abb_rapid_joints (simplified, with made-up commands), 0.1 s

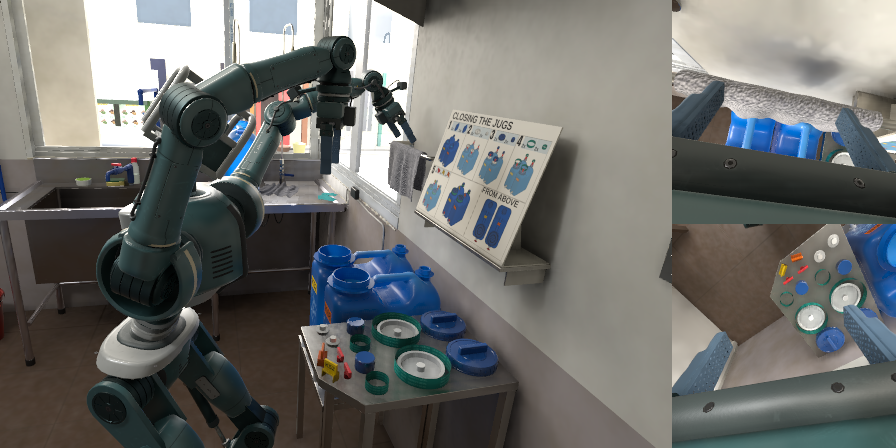R joints 162 2 -127 62 -16 108 -134, 352 -24 1316, 0 0 -100, 0 100 0, 110. L joints -15 142 13 53 -49 74 8, 511 549 1314, 56 25 -79, 39 -92 -1, 110. Torso joints 345. Base. Camera 471 -901 1482, -11 94 -32, 99 13 6
T_ROB_R: MoveAbsJ [162.5,1.6,-127.2,61.6,-15.7,108.1,-133.6], v10, fine, tool0;
T_ROB_R: g_MoveTo 110.0;
T_ROB_L: MoveAbsJ [-14.9,142.2,12.8,52.5,-48.9,74.2,8.3], v10, fine, tool0;
T_ROB_L: g_MoveTo 110.0;
Set_torso [344.6];
Set_base [0.0,0.0,0.0];

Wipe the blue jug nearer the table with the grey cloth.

T_ROB_R: MoveAbsJ [162.5,1.6,-127.1,61.6,-15.6,108.2,-133.6], v10, fine, tool0;
T_ROB_L: MoveAbsJ [-19.6,142.9,13.9,48.6,-47.2,75.7,7.0], v200, fine, tool0;
Set_base [-0.2,-0.2,0.0];
